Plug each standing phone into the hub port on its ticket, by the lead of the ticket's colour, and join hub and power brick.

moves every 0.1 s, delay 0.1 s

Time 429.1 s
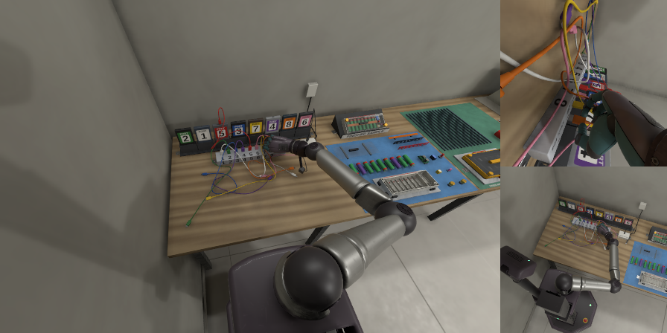C552 R524673422473542587404489476004t518533606i521559609m507545562r490543555l478542550e602639308

hold
hold
Rt501514493i500486492
Rt502516492i501484490
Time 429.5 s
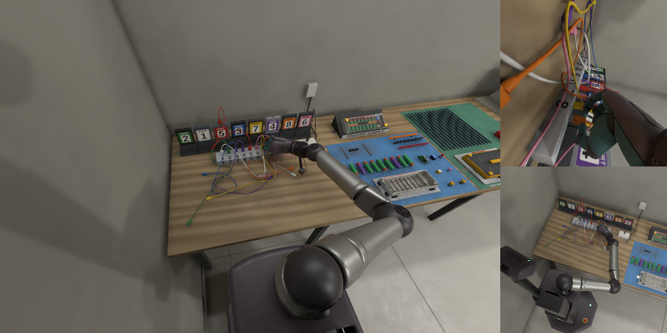C552 R524673422472542586404488475004t517533606i521559609m507545562r490543555l478542550e602640308

R499501499t503518490i502482488
Rt502514493i502485491
Rt502513493i503486492
Rt502515492i502484490
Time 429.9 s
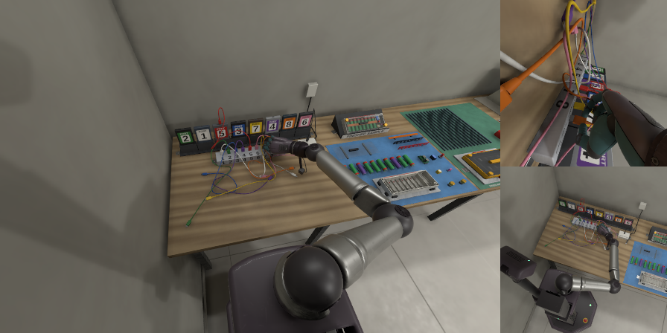C552 R524673422472542586404488475004t517533607i521559609m507545562r490543555l478542550e602640308

Rt503517491i500483489
Rt504519489i500481487
Rt504522487i503479485
Rt503519490i504482488
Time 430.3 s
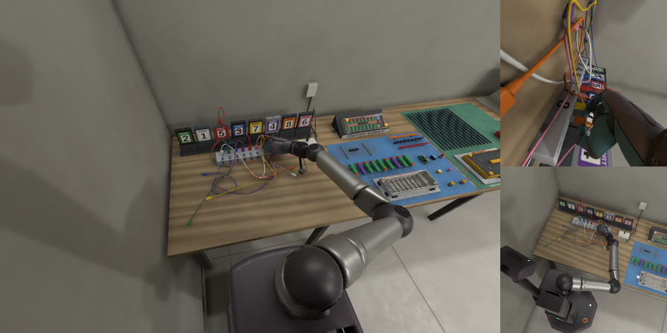C552 R524674422473542586404488475004t516533607i518559609m507545562r490543555l478542550e602640308

Rt503514493i503486491m500500499
R499500500t502512494i502487492
R498500500
R497500502m500500501
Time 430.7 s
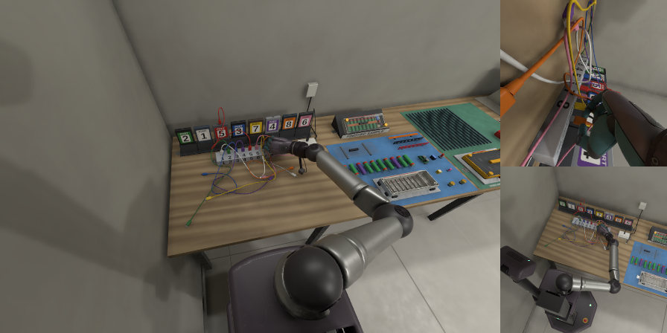C552 R523674422472542586404488475004t516533607i518559609m507545562r490543555l478542550e602640308

R496500502
R496500503
hold
R499500501t503515492i503485491
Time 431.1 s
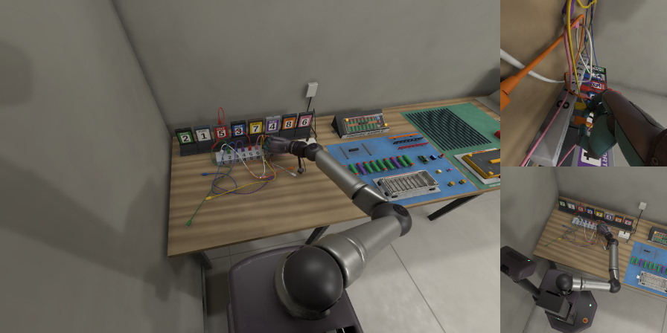C552 R523674423472542586404488475004t516533607i518559609m507545563r490543555l478542550e601640309

R501500499t504517491i504483489
R502501498t504519489i504481487
Rt504521487i504479485
Rt504524485i505478483
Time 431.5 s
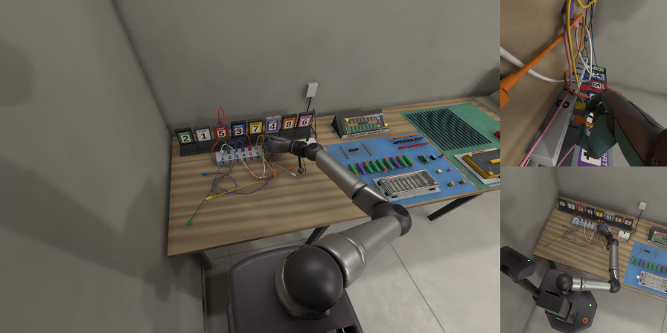C552 R523674423472542586404488475004t516533607i518559609m507545563r490543555l478542550e601640309

Ri505477483
hold
hold
R501502499
hold
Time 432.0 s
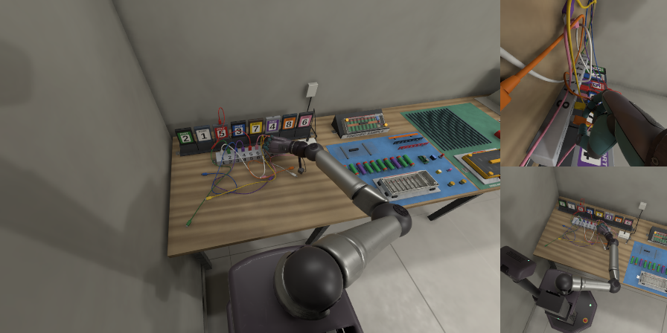C552 R523674423472542586404488475004t516533607i518559609m507545563r490543555l478542550e602641309

R501503499
R500503499
R500503499
hold
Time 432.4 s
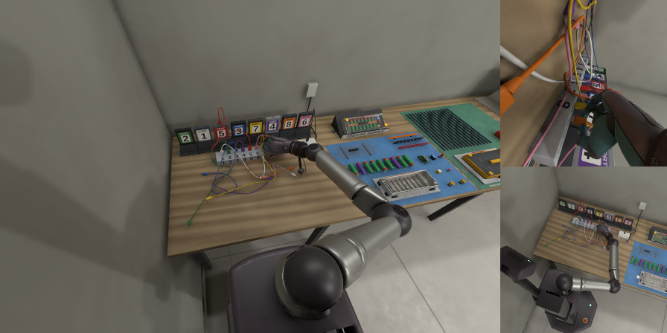C552 R523674423472542586404488475004t515533607i518559609m507545563r490543555l478542550e602641309

hold
hold
hold
hold
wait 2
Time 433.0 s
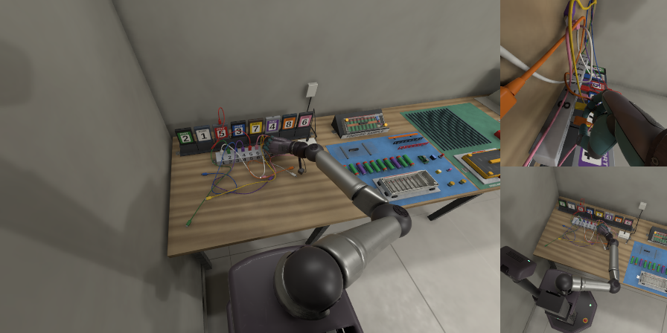C552 R523674423472542586404488475004t515533607i518559609m507545563r490543555l478542550e602641308

hold
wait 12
R500503500500497500500
R501503500500495501500
R501504501499494501500
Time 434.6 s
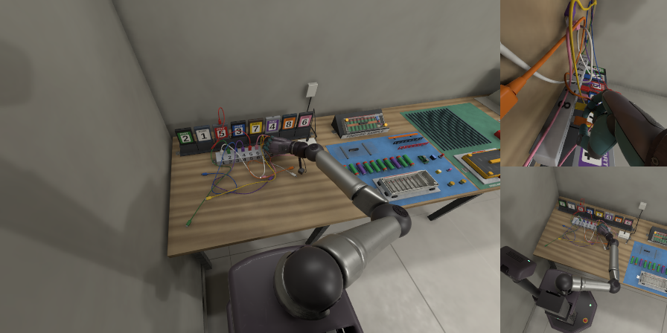C552 R523674423471542586404487474004t515533607i518559609m507545563r490543555l478542550e601641309

R501504501499496502500
R500504500499502501500
R500504500499508501500
R500504500500512500500
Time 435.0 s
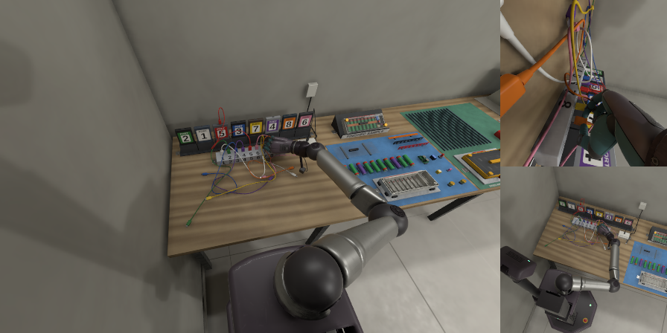C552 R523675423469543585405485473004t514533607i518559610m507545563r490543555l478542550e601642309

R500504500500511500500
R500505500500505500500
R500505500500498499500
R500506501500495499500
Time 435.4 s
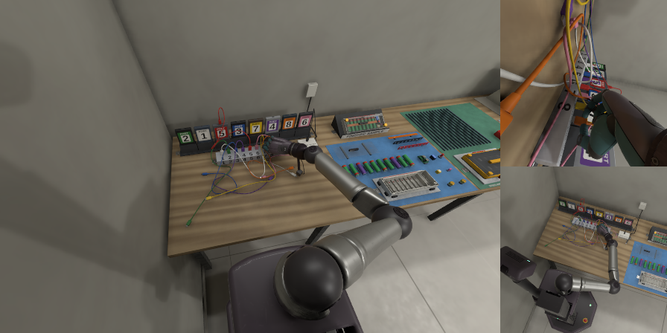C552 R523675423475542587403485479004t514533607i518559610m507545563r490543555l478542550e602642308

R500507501
R500506501500497500500
hold
hold
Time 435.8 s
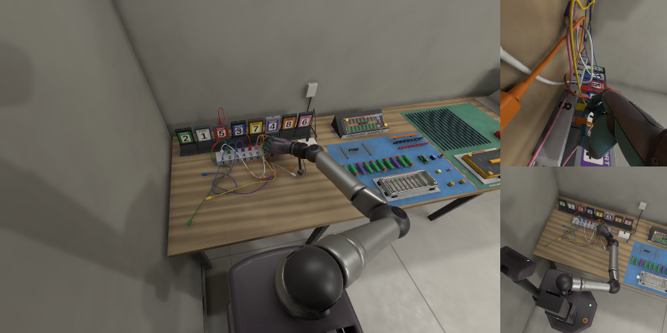C552 R523675423471542586404485476004t514533607i518559610m507545563r490543555l478542550e601642308

R500506500
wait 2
R500507500
R500508501499500499500
R500510501
R500510501
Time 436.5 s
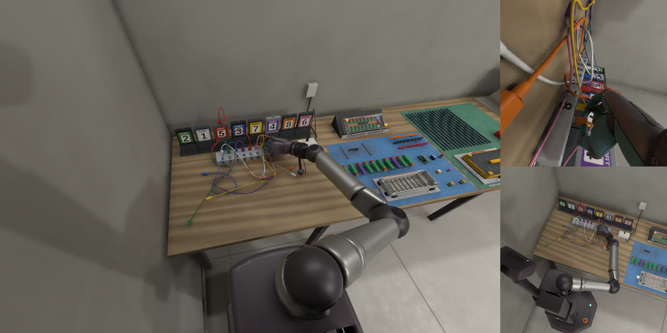C552 R523675423471543586404485475004t514534607i518559610m507545563r490543555l478542550e601643309

R500510501499501500500
R500510501
hold
hold
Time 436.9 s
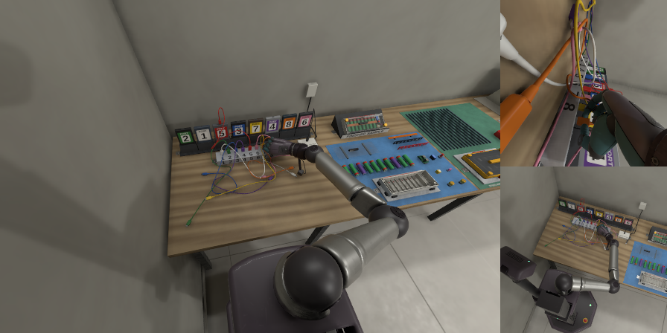C552 R523677423471543585404485475004t513534606i518559610m507545563r490543555l478542550e601643309

R500506501500500499500
hold
hold
R500504501r500500501l500500501
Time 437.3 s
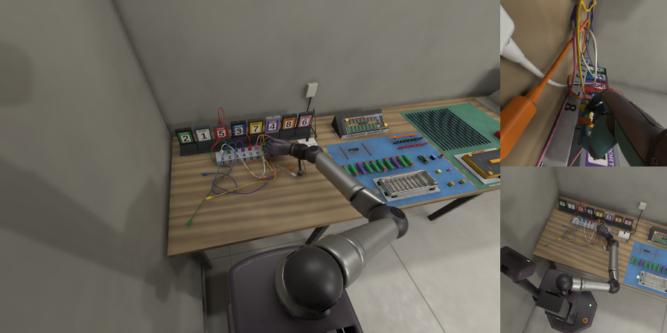C552 R523677423471543585404485475004t513534606i518559610m507545563r490543556l478542550e601643309

R500503501t506517490i503483487m500499503r500499502
R500502501t505505497i501495495m500498507r500498506l501498505
R500501501t504496501i499505498m500499506r500499506l501497506
R500499501500499498500t504494501i499506499m500499508r500499504l501498506
R500496501501497497500t502493501i498506500m500500506r500500502
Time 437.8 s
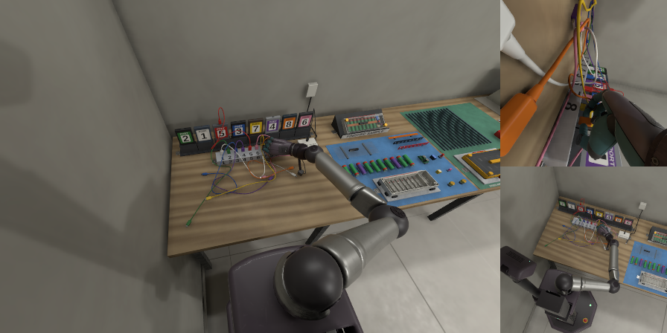C552 R523678423471544585404485475008t517530607i518563607m507543570r490542562l478539557e601643309

R500491501502494495500t501497500i499505500r500500502
R499489502503492493500i499504500r500500502l500500502
R499487502503491492500t500501500r500500502
R499487502503491491500i499502501
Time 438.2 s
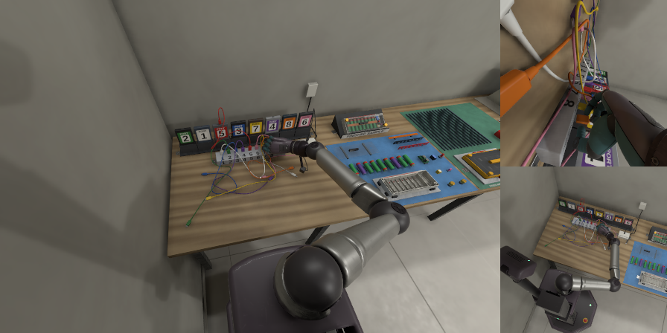C552 R523675423468544584405491469013t518527607i517567607m507543574r490541564l478539559e601640310

R499488502503492492500r500499501
R500490501502494494500i500499501
R500493500502496496500i500498500r500499501
R500496500501498498500i500498500
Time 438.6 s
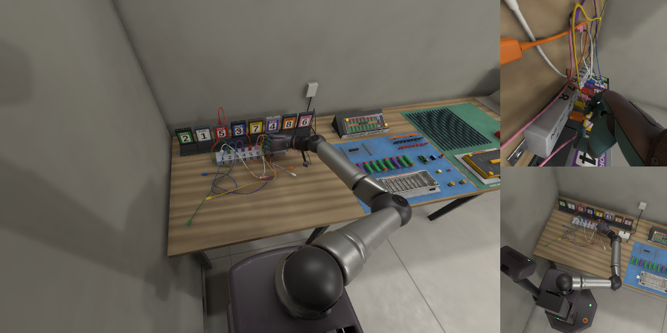C552 R523672424465544582408500461012t518528607i517567608m507543574r490540566l478539560e600634314

hold
hold
hold
R498499498500500501500t500504500i501495500
R496499498500500503500
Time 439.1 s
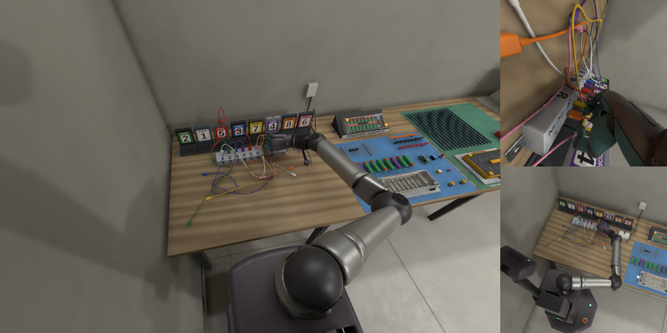C552 R523672424464544582408500460012t518528607i517566608m507543574r490540566l478539560e600634314

R496499497499500504500i501495500
R496499498499500504500t500502500i501495500
R498499498499500503500t500502500i500495500
Rt500502500
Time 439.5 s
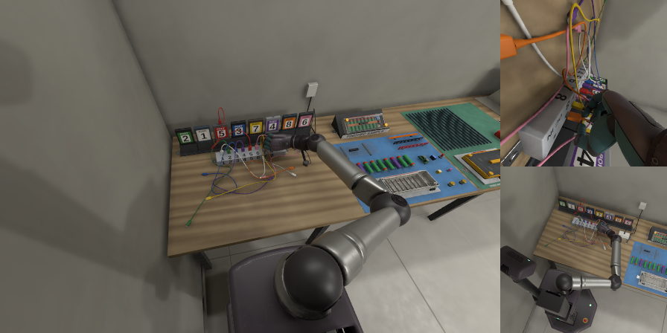C552 R522672424463544582408497460004t518533607i519559608m507543574r490540566l478539560e600636314

R499499499500500501500t500503500
Rt500503500
Rt500500499i501498499
Rt500502498i501496498m500500498r500500498l501500498
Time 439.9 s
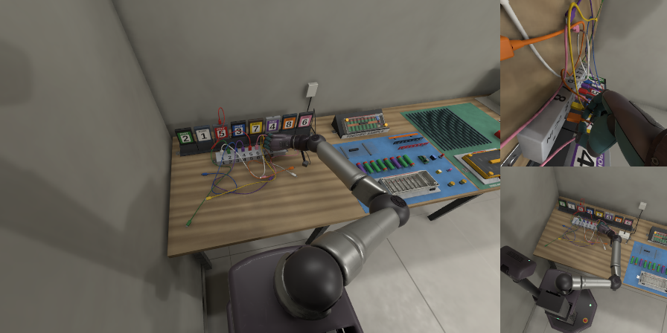C552 R522671424462543582408495460000t518535607i518557608m507543574r490540566l478539560e600636314

Rt500500499i500498499m499500500r501500500l501500500
Rt500502500i500502500r500500501
Rt500501501i499503501m500500501r500500501l500500501
R500502499
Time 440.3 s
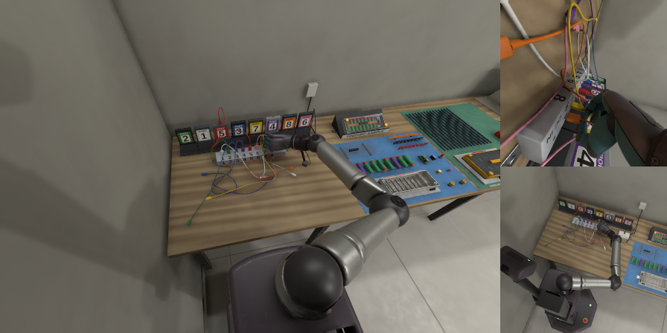C552 R522671424462543582408495460000t518537606i519556607m506543574r490540566l479539559e600636314

R500505499
R500508499
R499509499
R499509499
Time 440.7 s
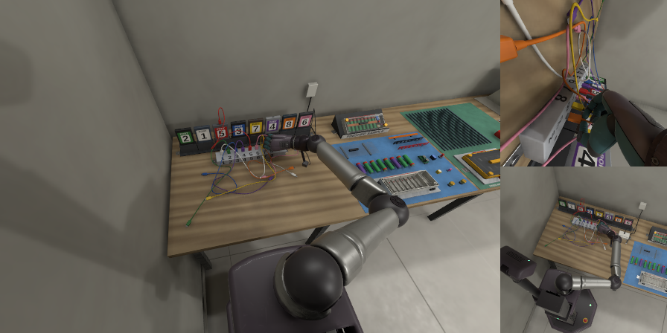C552 R522672424462543582408495460000t516538606i518557608m506543574r490540566l479539560e600637314

Ri500499500
Rt503499501
hold
Rt504498501i500498500
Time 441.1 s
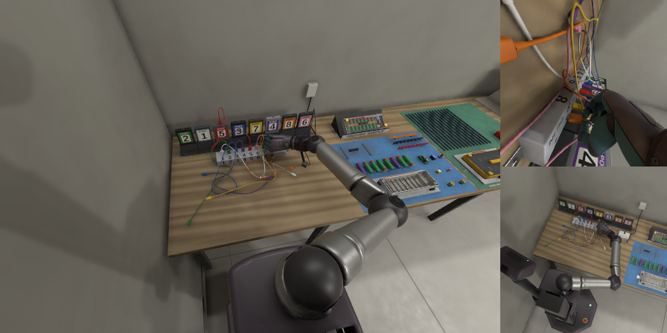C552 R522672424462543582408495460000t515538606i518558608m506543574r490540566l479539560e600637314

hold
Rt505498502
R502507500i500498500
R503507500t506498502
R504508500
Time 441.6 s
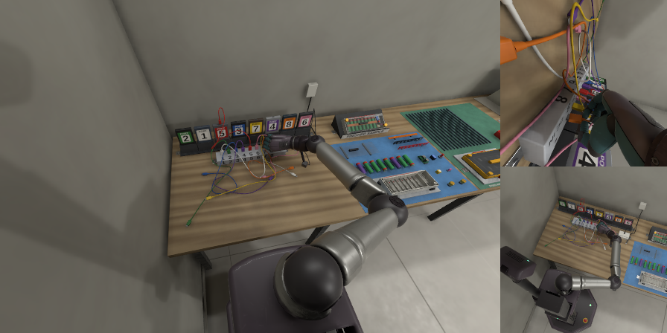C552 R522672424462543582408495460000t515538606i518558608m507543574r490540566l479539560e600637314

R505508500t507497501i501497499
R505509500
R505510500
hold
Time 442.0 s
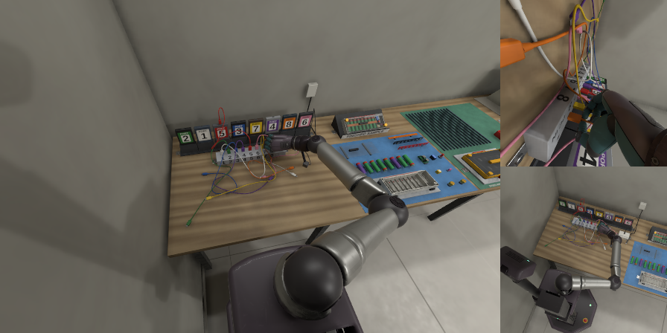C552 R523673424462543582408495460000t519536607i519557608m506543574r490540566l479539560e600637314

R503508499
Rt503500501i500497499
Rt500501500i500497499
R501507499t497505497i501495497m500500499r500500499l500500499
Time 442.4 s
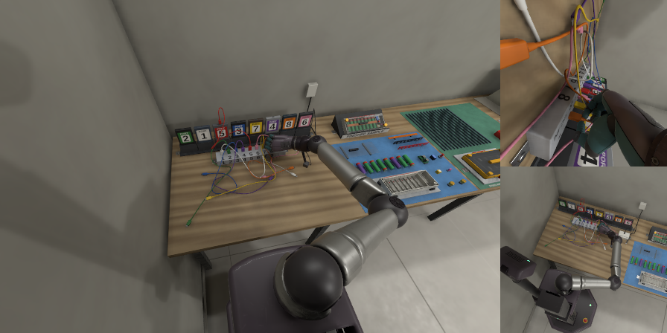C552 R523673424462543582408495460001t521535607i518558609m507543574r490540566l479539560e600638314

Rm500500497r500500497l500500498
Rm500500498r500500498l501500498
R500505498t499501498i501497498
R500504498t499496500i500503499m500500501r500500501l500500501
R500503498t499492501i499507499m500500502r500500502
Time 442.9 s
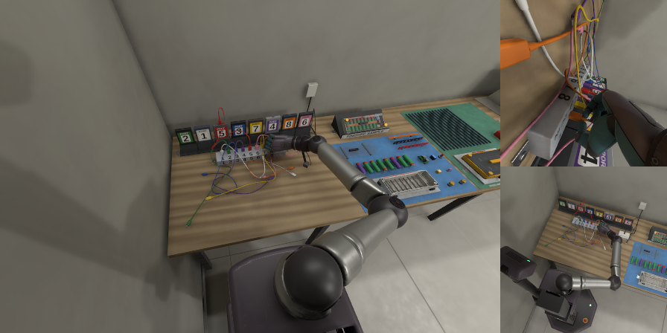C552 R523673424462543582408495460000t518536606i518559608m507544572r490540564l479539558e600638314

R500501498t499492502i499507500l500500502
Rt500495500i499506500
Ri499505501
R499498497i500501500
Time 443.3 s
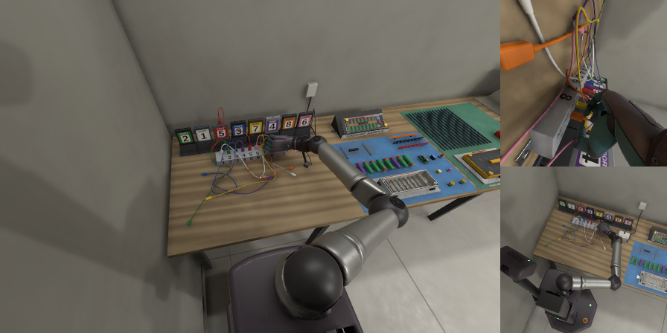C552 R524674424462544582408495460012t517528607i517566607m507544574r490540566l479539560e600638313

R501497496i500499500
R503494492
R504490489
R507484483
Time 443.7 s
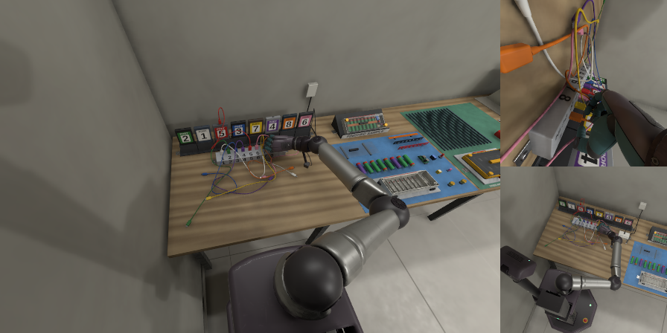C552 R524673423462543582408495460013t518527606i517566607m507544574r490540566l479539560e601637312

R509478479
R508473475498502499500
R505471474497504499500
R498472474494508498500
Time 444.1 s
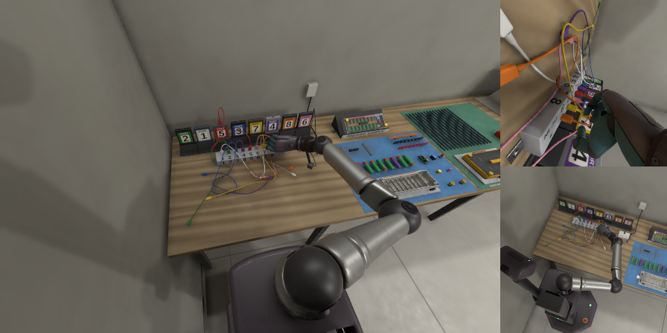C552 R527666416463544582408495461013t518527606i517566607m507544574r490540566l479539560e606631306

R491476476491511497500
R484481477488514496500
R479486478486516496500
R475489478484517496500
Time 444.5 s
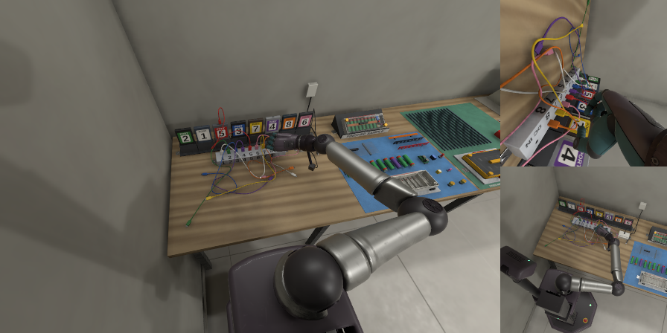C552 R524659410475553581404495473013t518527606i517566607m507544574r490540566l479539560e608612304

R472490478484518496500
R470491477483518497500
R469492476483519498500
R469493475483519499500
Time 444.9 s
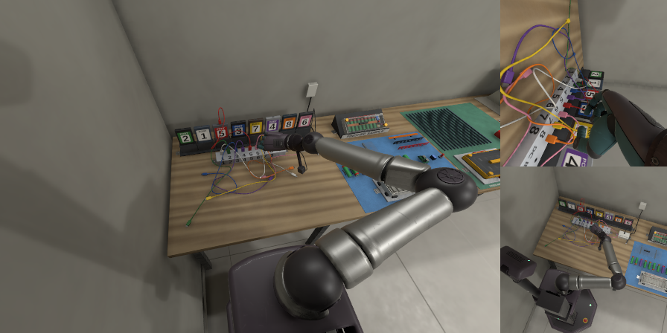C552 R517657404489566574401496490013t518527606i517566607m507544574r490540566l479539560e603590307

R468493474484519500500
R468494474484519500500
R467495473484519501500
R467496473483519502500
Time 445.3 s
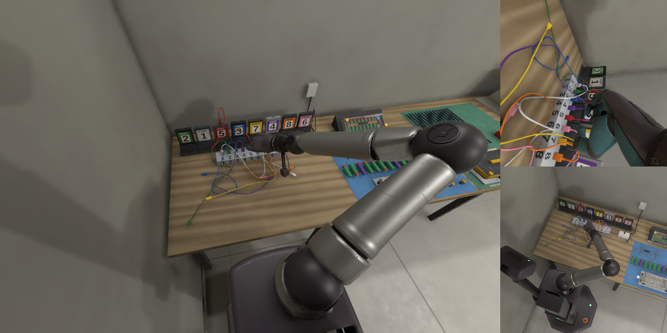C552 R507656395505580560401496513013t518527606i517566607m507544574r490540566l479539560e578558313

R466497473484519503500
R466498473484519504500
R466500473484519505500
R467501473484519506500
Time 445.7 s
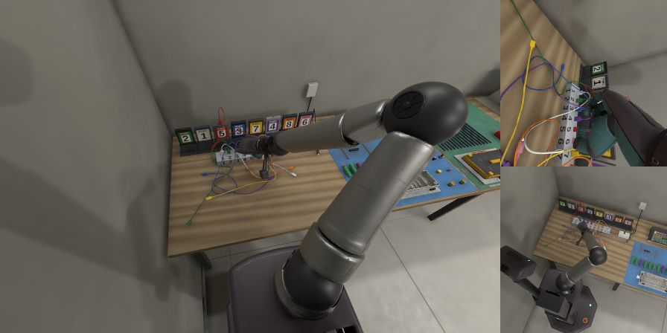C552 R498656387512589545405497531013t518527606i517566607m507544574r490540566l479539560e562547313

R467503474485519507500
R468505474485519507500
R468507474485519508500
R469508475486519509500
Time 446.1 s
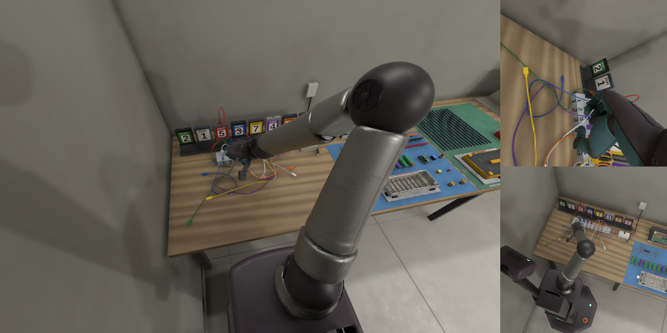C552 R487657379513596527414497551013t518527606i517566607m507544574r490540566l479539560e544540312

R470510475486519510500
R472512476487519510500
R474514477487518511500
R475516478488518512500
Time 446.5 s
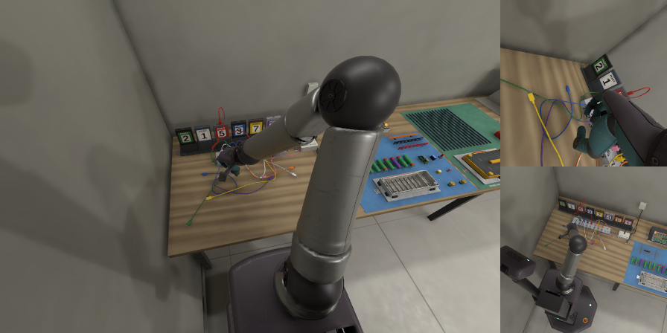C552 R477660371506599510426498568013t518527606i517566607m507544574r490540566l479539560e533538311

R477518479489518512500
R478520480490519513500
R480523481490519513500e511524534
R483525483490519514500e519532540
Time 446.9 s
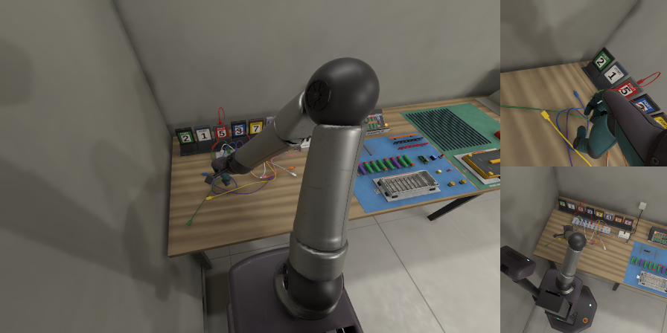C552 R468667363492600496444499583013t518527606i517566607m507544574r490540566l479539560e531543319

R485526485491518514500e523538543
R487524488493517514500e523540541
R489522490494515512500e521540537
R492517492496512510500e517534529
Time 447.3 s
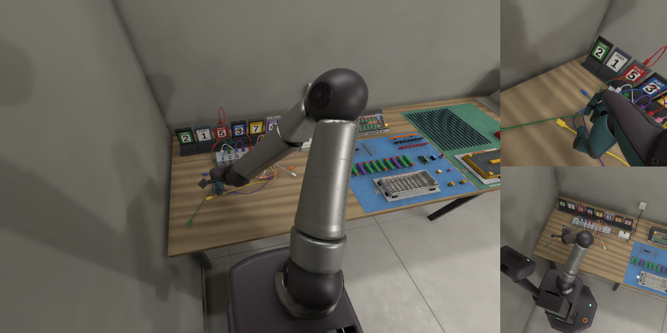C552 R463674359478597490459500591013t518527606i517566607m507544574r490540566l479539560e537552329

R495512494497508507500
hold
R499503498499502503500
hold
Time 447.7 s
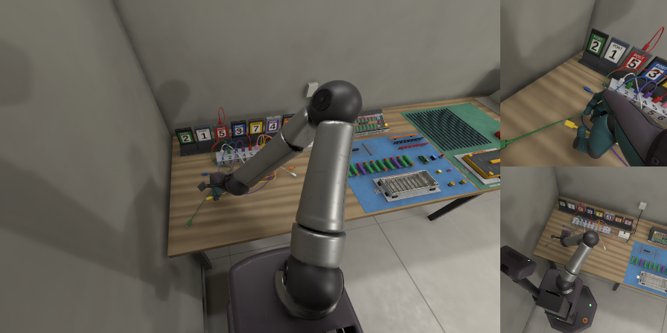C552 R460679357468594489469500595013t518527606i517566607m507544574r490540566l479539560e541561337

hold
hold
hold
hold
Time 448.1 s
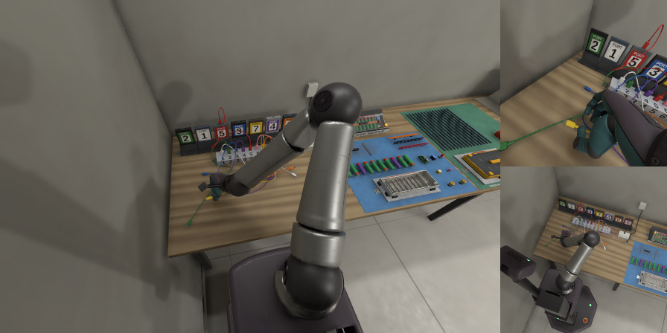C552 R460679357467594489469500595013t518527606i517566607m507544574r490540566l479539560e542562337

hold
hold
R501500500
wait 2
R497505498500500499500t500505500i501495500
R493511496
R489517495t500501500i499500500
R488520495t500505497i500495497m500500499r500500499l500500499
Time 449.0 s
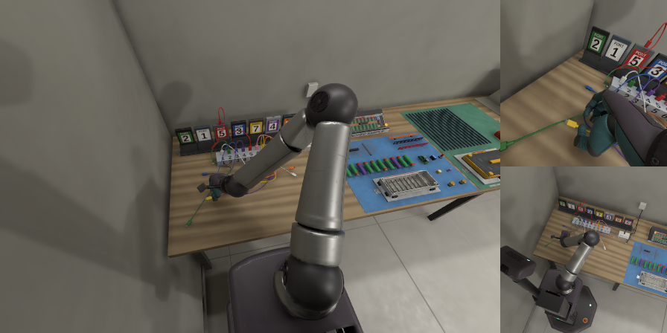C552 R459681357468594489470501595007t518531606i518562607m507544574r490540566l479539560e541563338

R491520496501500500500t500501500i500499500m499500500r500500501l500501500
R495517497t500505498i501493498m500500499r500500499l500500499
R499512498t500499502i500501502m500500501r500500501l500500501
R501507496t501505498i501495498m500500499r500500499l500500499
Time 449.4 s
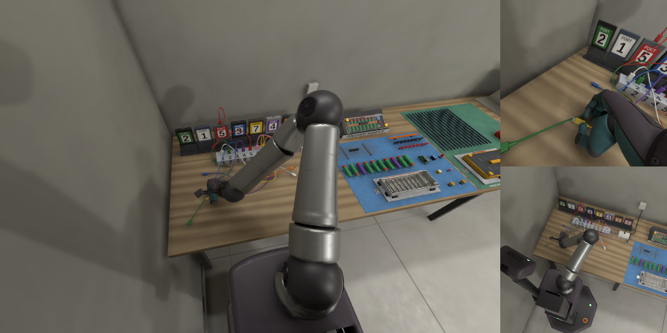C552 R456687356468594489469500595001t518535605i518559606m506543573r490540565l479539559e537570343

R503503493t500498501i500503501m500500501r500500501l501500500
R504502490t499496502
R505502488i499503502l500500501
R505503488i499501501
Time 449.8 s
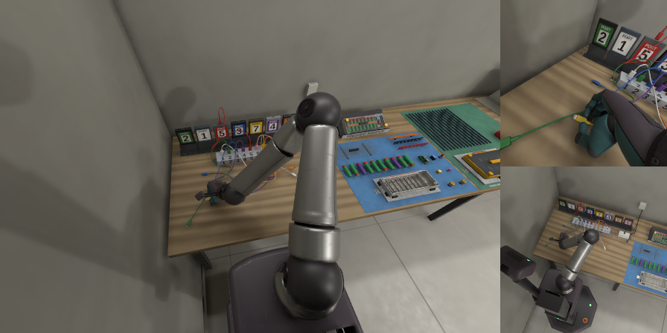C552 R457689354468594490469500595004t518533606i519561607m506543574r490540566l479539559e537571344

R504502490
R503503493
Rt500501500i500499500
hold
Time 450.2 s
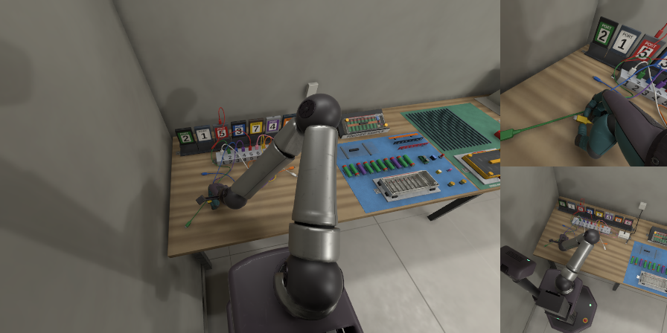C552 R457689351468594490469500595006t517532607i518562608m506543574r490540566l478539560e538573345

hold
Ri500499499
hold
Ri500499499
Ri500499500
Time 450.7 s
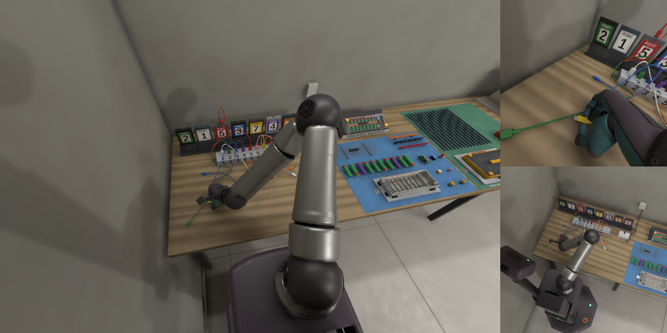C552 R457689351468594490469500595005t517533606i518562608m506543574r490540566l478539560e538573345

hold
Rt500504500i501495500
hold
Ri501495500
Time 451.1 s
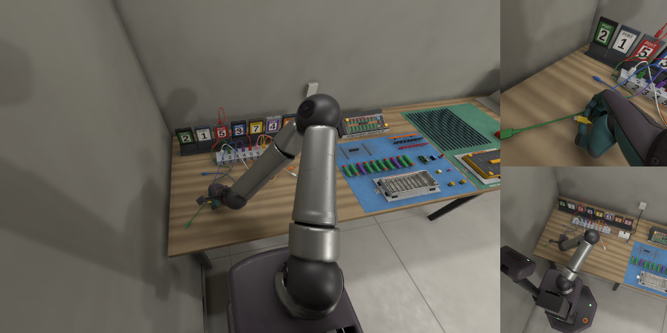C552 R457689351468594490469500595004t518534606i518561608m506543574r490540566l478539560e538573345

Rt500503498i500496498r500500499l500500499
R501502499t501512493i502488493m500500497r500500497l501500497
Rt502520487i504481486
Rt503522486i505479485m500500497r500500497l501501497
